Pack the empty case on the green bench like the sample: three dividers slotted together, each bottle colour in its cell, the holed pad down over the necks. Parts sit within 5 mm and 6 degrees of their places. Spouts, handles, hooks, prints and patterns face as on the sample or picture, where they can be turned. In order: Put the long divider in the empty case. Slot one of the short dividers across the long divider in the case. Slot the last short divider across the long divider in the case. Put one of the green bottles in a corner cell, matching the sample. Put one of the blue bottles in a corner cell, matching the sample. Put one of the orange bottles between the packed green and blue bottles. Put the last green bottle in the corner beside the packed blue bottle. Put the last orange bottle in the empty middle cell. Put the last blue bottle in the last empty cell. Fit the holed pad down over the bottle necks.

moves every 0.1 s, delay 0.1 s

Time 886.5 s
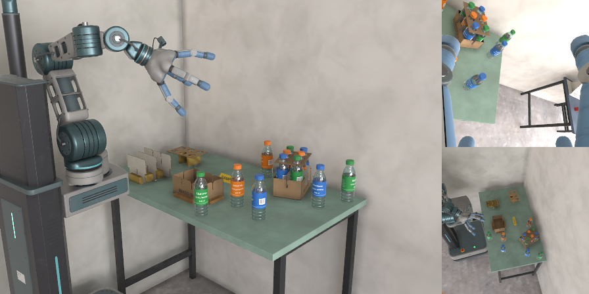C517 R481560599582552524532491406161t500407658i593500658m500593658r407500658e372542612

hold
R500497500
R500490500e500491500
R500482500e500482500
R500477500e500478500
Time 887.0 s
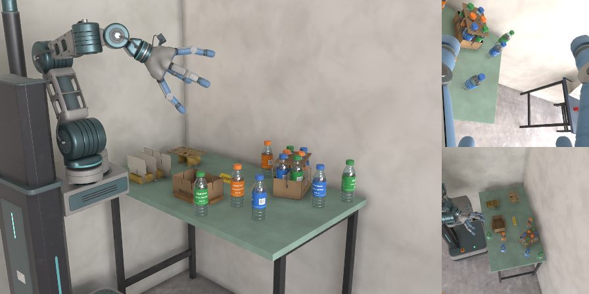C517 R481556598582551523532491406161t500407658i593500658m500593658r407500658e373538612

R500477500e500479499
R500481500e500480500
R500488501e499484502
hold
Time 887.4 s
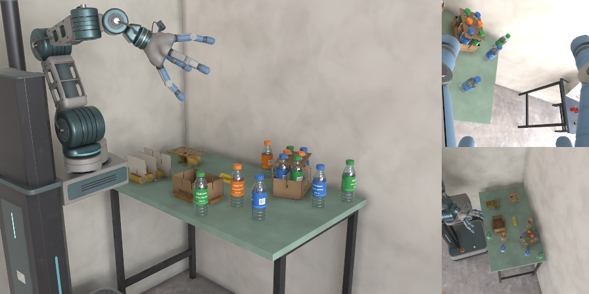C517 R481548599582552524532491406161t500407658i593500658m500593658r407500658e372530612

hold
hold
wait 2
B500500501
B500500506
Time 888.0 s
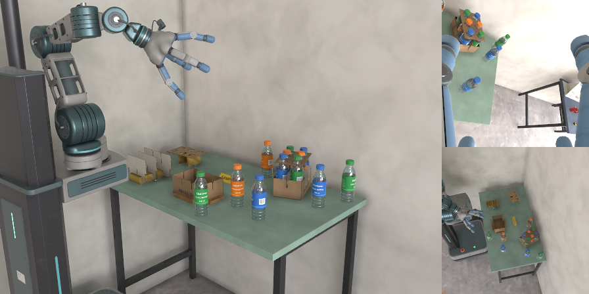C517 R481548599582552524532491406161t500407658i593500658m500593658r407500658e372530613

B500500513
B500500521
B500500527
B500500533
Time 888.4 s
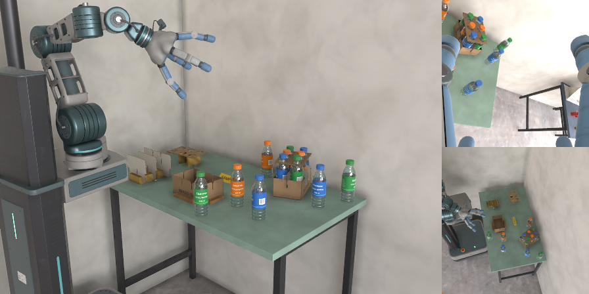C517 R482548603581552527537491407161t500407658i593500658m500593658r407500658e373530612

B500500539
B500500546
B500500551
B500500556
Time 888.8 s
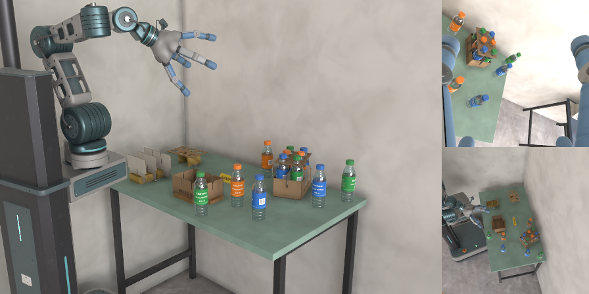C517 R483548617577552538548491413161t500407658i593500658m500593658r407500658e374530612

R500500501 B500500561
B500500566
B500500569
B500500573
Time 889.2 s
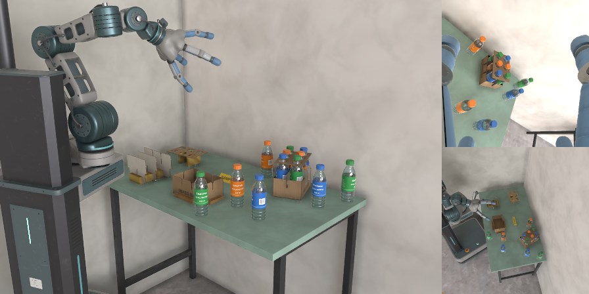C517 R482548638568552552564491424161t500407658i593500658m500593658r407500658e375530611

B500500576
B500500579
B500500580
B500500582
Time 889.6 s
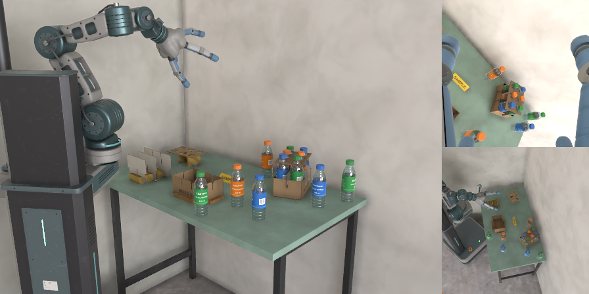C517 R474548662554552566580491441161t500407658i593500658m500593658r407500658e377530611

B500500583
B500500583
B500500582
B500500581
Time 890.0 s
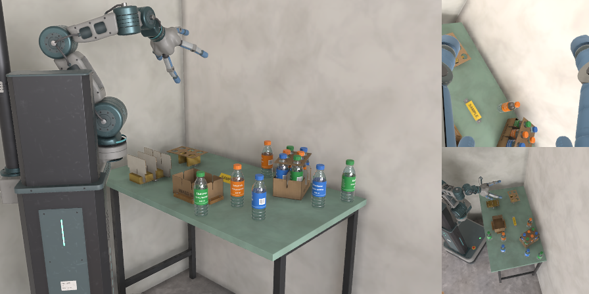C517 R460548685536552578593491463161t500407658i593500658m500593658r407500658e380530612

B500500580
B500500577
B500500574
B500500571
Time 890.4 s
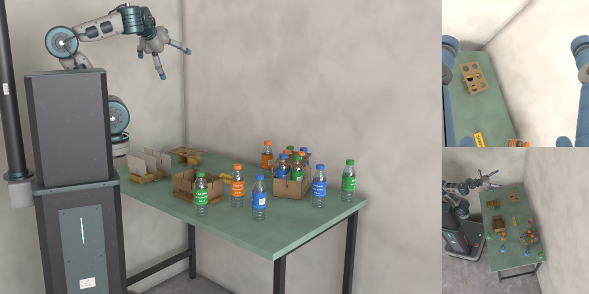C517 R442548704516552584599491487161t500407658i593500658m500593658r407500658e381530613

B500500567
B500500563
B500500558
B500500552
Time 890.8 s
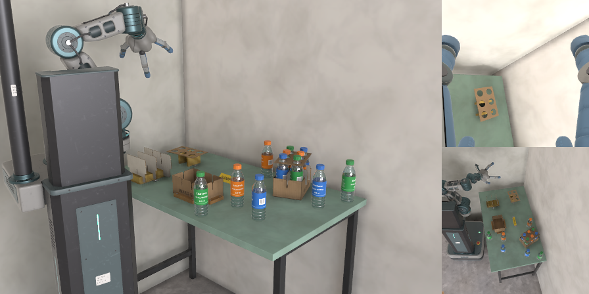C517 R424548715498552586599491507161t500407658i593500658m500593658r407500658e383530614

B500500546
B500500541
B500500535
B500500528
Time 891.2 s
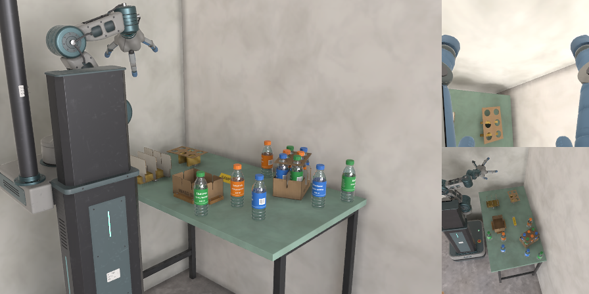C517 R410548721486552585597491521161t500407658i593500658m500593658r407500658e383530615

R501500500 B500500522
B500500515
B500500508
B497500502
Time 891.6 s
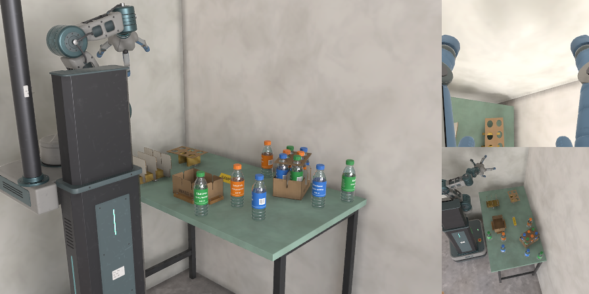C517 R404548723481552584596491527161t500407658i593500658m500593658r407500658e384530615

B488500500
R501499499 B474500499
B460500499
B450500499
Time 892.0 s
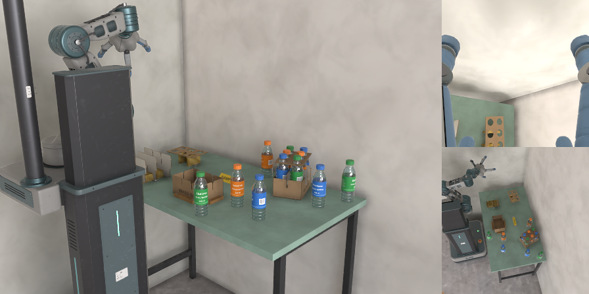C517 R409548718481552583596491527161t500407658i593500658m500593658r407500658e392530608

R501500499 B444500500
B442500500
B445500500
B451500500
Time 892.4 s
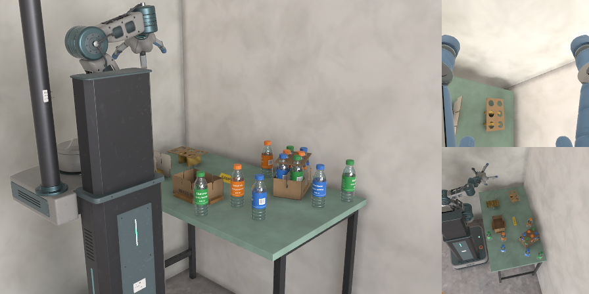C517 R428548700481552584596491527161t500407658i593500658m500593658r407500658e410530591

B461500500
B473500500
B488500500
B498500496
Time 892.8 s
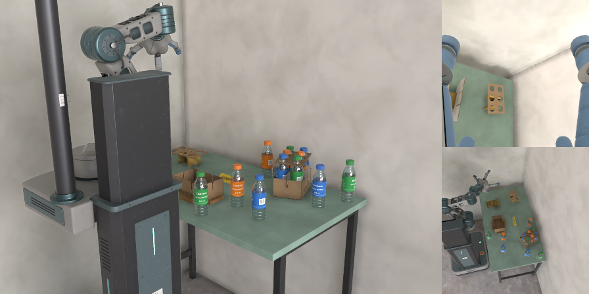C517 R440547690481551584596491527161t500407658i593500658m500593658r407500658e419530582

B501500489
B500500480
B500500470
B500500462
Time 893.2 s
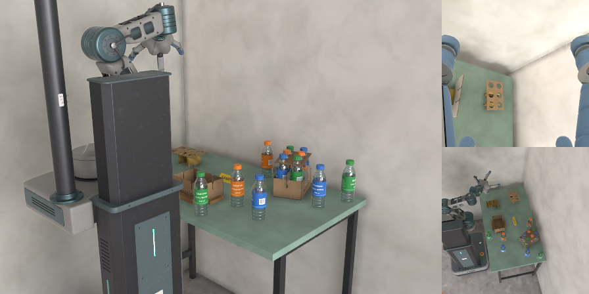C517 R444548689485552584597491523161t500407658i593500658m500593658r407500658e419530582

R500500500 B500500454
B500500447
B500500441
B500500436
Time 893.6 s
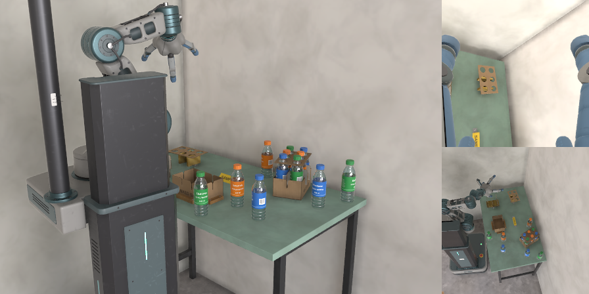C517 R459548683497552586599491508161t500407658i593500658m500593658r407500658e418530581

B500500431
R501500500 B500500426
B500500423
B500500421
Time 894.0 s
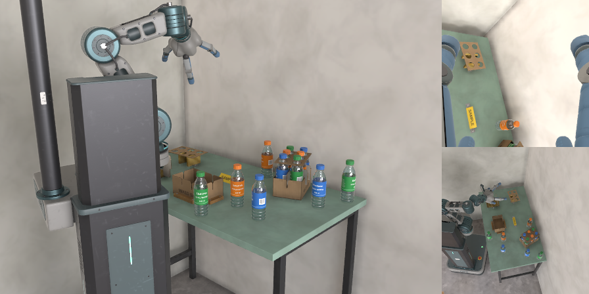C517 R478548671516552584599491487161t500407658i593500658m500593658r407500658e417530580

B500500420
B500500420
B500500421
B500500423
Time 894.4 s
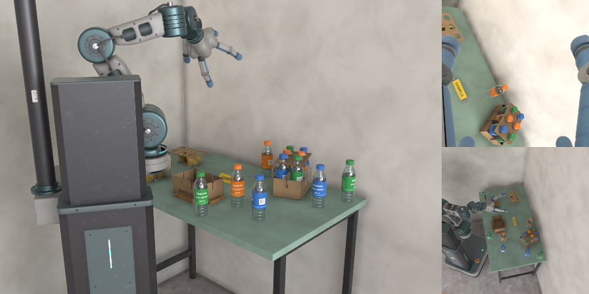C517 R497548652536552578592491463161t500407658i593500658m500593658r407500658e415530579

B500500426
B500500431
B500500436
B500500442
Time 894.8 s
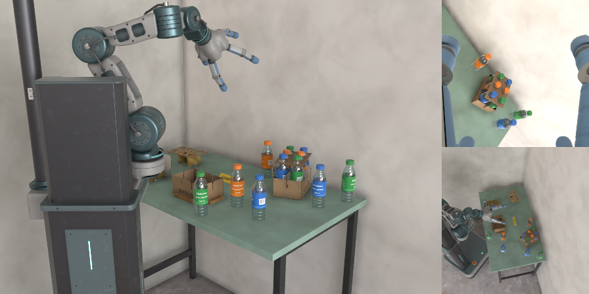C517 R509548631553552568582491443161t500407658i593500658m500593658r407500658e413530579

B500500448
B500500456
B500500464
R499500501 B500500472
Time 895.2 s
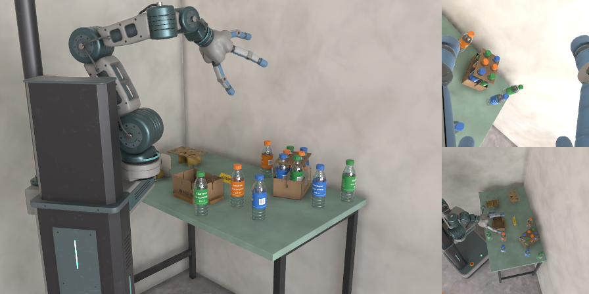C517 R515548616562552559572491431161t500407658i593500658m500593658r407500658e412530579

B500500480
R500500501 B500500489
hold
hold
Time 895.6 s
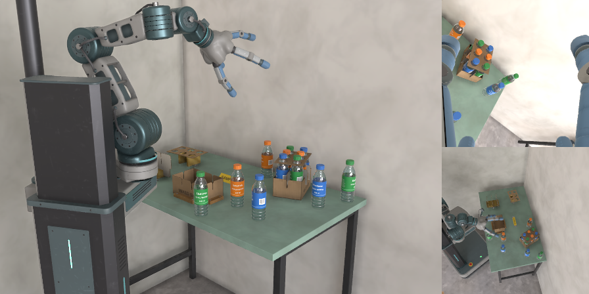C517 R516548611565552555568491428161t500407658i593500658m500593658r407500658e411530579

hold
R496506508494497499500t500504500i496500500m500496500r504500500 B500500500
R492514517487493498500t500512500i488500500m500488500r512500500
R488521528480489498500t500512500
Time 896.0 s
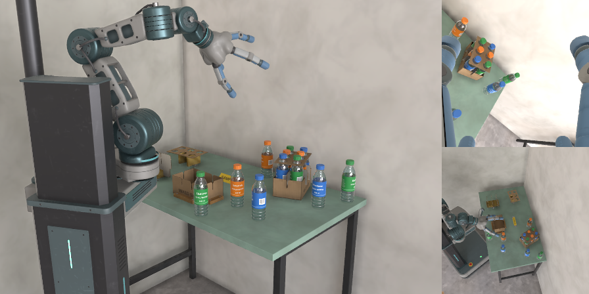C517 R514551614563556554572484432158t500412658i589500658m500589658r411500658e410531580

R485527534474485498500t500511499i489500499m500489499r511500499
R483530539472482498500t500511499i490500499m500490499r510500499
R483531540472480499500t500511500i489500500m500489500r511500500
R482532540473478500500t500513500i488500500m500488500r512500500
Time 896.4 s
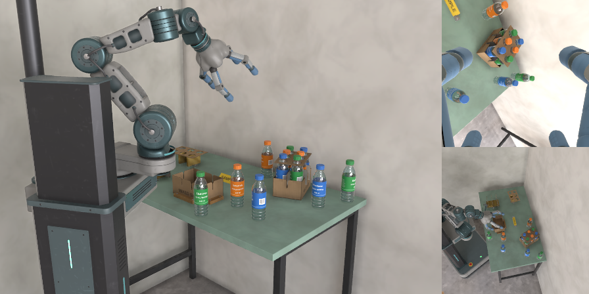C517 R506565631551576541586459470125t500429657i573500657m500573657r427500657e411538585

R481533541474477500500t500513500i488500500m500488500r512500500
R480533542475475501500t500512500i488500500m500488500r512500500
R477533542477474501500t500512500i488500500m500488500r512500500
R476534541479472501500t500512500i488500500m500488500r512500500
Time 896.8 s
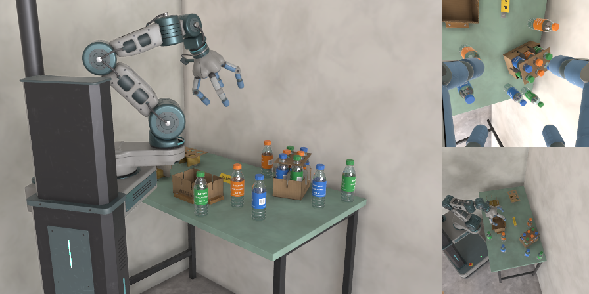C517 R499578646538588530589457512099t500443657i561500658m500561657r439500658e411540603

R474534540481471500500t500512500i488500500m500488500r512500500
R471535540483469500500t500512500i488500500m500488500r512500500
R469536539485468500500t500512500i488500500m500488500r512500500
R468537537487468499500t500512500i488500500m500488500r512500500
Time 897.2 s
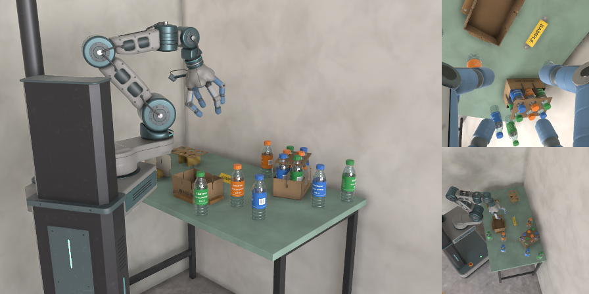C517 R487594663526594521573467560070t500458657i547500658m500547658r453500658e406536617

R468537536488467498500t500512500i488500500m500488500r512500500
R467536536490468498500t500512500i488500500m500488500r512500500
R467535534492469498500t500512500i488500500m500488500r512500500e507485513
R468534533493469498500t500505500i487500500m500488500r512500500e497483531
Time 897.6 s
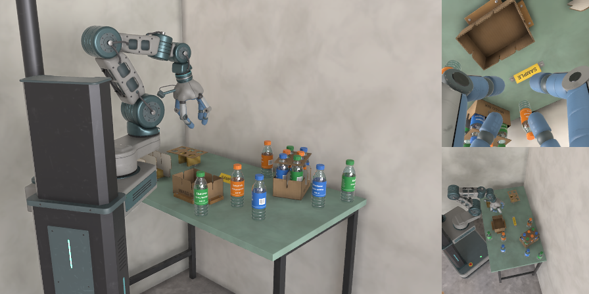C517 R473610678519597516536478591040t500473658i533500658m500533658r467500658e410529619

R467533533494469499500t500502500i492500500m500492500r508500500e497483537
R473528527496474499500t500507497i491500496m500491496r509500496e502488529
R482520519498482499500t500503500i497500500m500497500r503500500e504493520
R490510511499490500500t500505497i490500496m500491496r509500496e502496511
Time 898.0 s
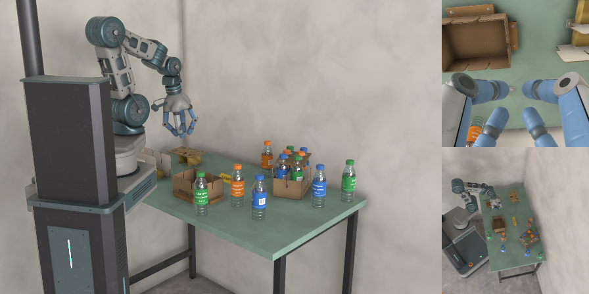C517 R462622689515598515500485599024t500480656i522500656m500523656r478500656e410523632

R496503505t500511494i480500490m500480490r520500490
Rt500500501i499500500m500499500r501500500
Rt500504499i495500498m500494498r505500498
R500500500t500493503i507500504m500507504r492500504
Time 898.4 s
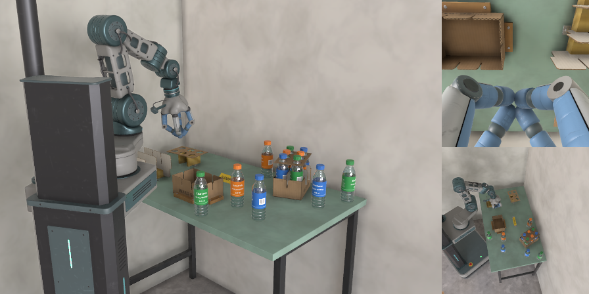C517 R461623690514598515496485599012t500484655i514500653m500515653r486500653e410523633

R494502507499500501500t500494502i508500504m500507504r492500504
R487505516498500502500t500494503m500508504e502497517
R477509528497500503500e504496527
R469511537495501504500
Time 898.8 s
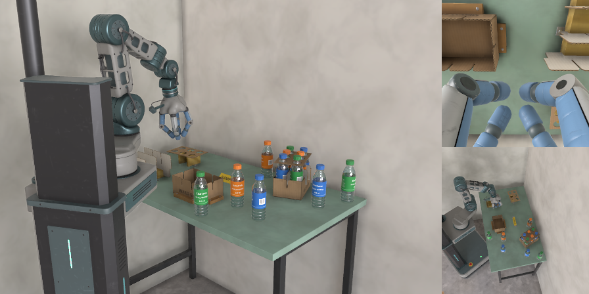C517 R455625697511599512497488599024t500478657i521500657m500521657r479500657e412522640

R465513542494501505500
R463515544495500506500
R464516543495500505500
R467516539496500505500
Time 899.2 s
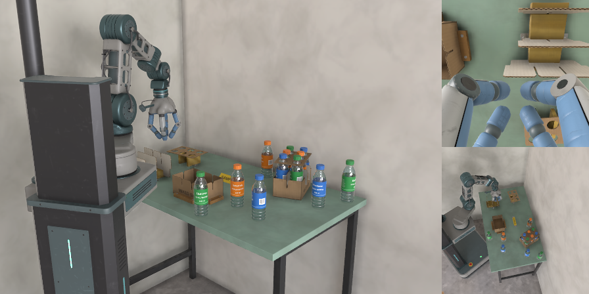C517 R440632715504600503498497600024t500478657i522500657m500521657r478500657e416524659

R476517527497500504500
R488518514
R496512505
hold
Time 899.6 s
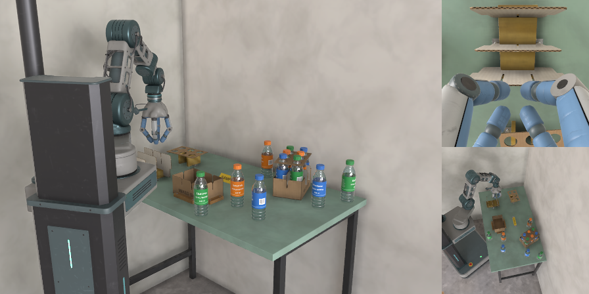C517 R433638723501600500499500600024t500478657i522500657m500521657r478500657e416528669

R500500500
hold
hold
hold
R501509500
